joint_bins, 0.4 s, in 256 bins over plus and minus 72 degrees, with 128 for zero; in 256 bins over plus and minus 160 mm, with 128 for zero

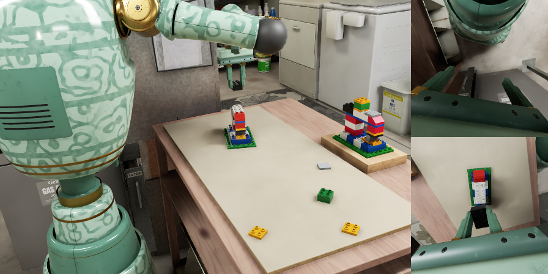R joints -13 76 17 119 115 -116 46, 334 -459 951, -2 -1 -100, -28 96 -1, 30. L joints -1 3 -45 105 38 -121 86, 245 32 713, 0 0 -100, 0 100 0, 110. Torso joints 345. Base. Camera -903 -473 1321, 91 10 -41, 7 -99 -8

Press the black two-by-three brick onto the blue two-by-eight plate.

152 122 90 117 107 145 133 47 128 128 128 128 128 128 128 255 127 128 128 128
